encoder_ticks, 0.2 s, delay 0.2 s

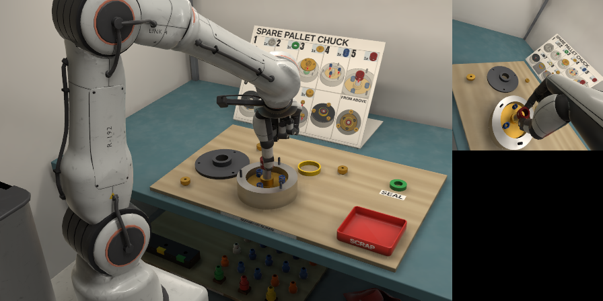R joints 17 2 123 35 43 -91, 556 -36 111, 0 0 -100, 87 49 0, 12, tips 21 43 176, 22 89 178, 10 64 88, -14 60 80, -31 59 72. Torso joints 481. Base. Camera -450 -595 776, 72 49 -49, 53 -85 -6
2242,2066,3450,2444,2541,1012,12,21,43,176,22,89,178,10,64,88,-14,60,80,-31,59,72,481,0,0,2048

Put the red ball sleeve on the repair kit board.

2220,2128,3353,2400,2615,976,0,22,52,174,23,80,176,9,64,88,-14,60,80,-30,59,73,481,0,0,2048
